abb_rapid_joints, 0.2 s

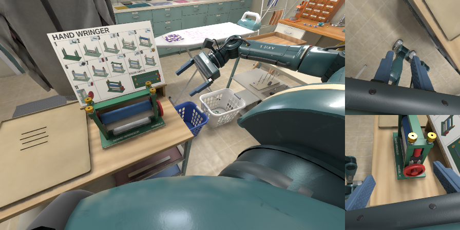R joints 66 87 -74 95 -35 63 81, 439 -352 232, 27 79 -55, 95 -15 26, 104. L joints 110 74 -91 127 105 -102 -98, 334 299 287, 0 2 -100, 46 -89 -1, 32. Torso joints 422. Base. Head -35 48. Camera 94 -46 548, 55 -39 -74, -58 -82 0
T_ROB_R: MoveAbsJ [66.3,86.8,-74.1,94.8,-35.5,63.5,80.5], vmax, fine, tool0;
T_ROB_R: g_MoveTo 103.9;
T_ROB_L: MoveAbsJ [110.1,74.5,-91.0,127.2,105.0,-101.9,-98.5], vmax, fine, tool0;
T_ROB_L: g_MoveTo 32.0;
Set_torso [421.7];
Set_base [0.0,0.0,0.0];
Set_head [-35.2,47.9];

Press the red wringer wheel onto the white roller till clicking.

Stop;
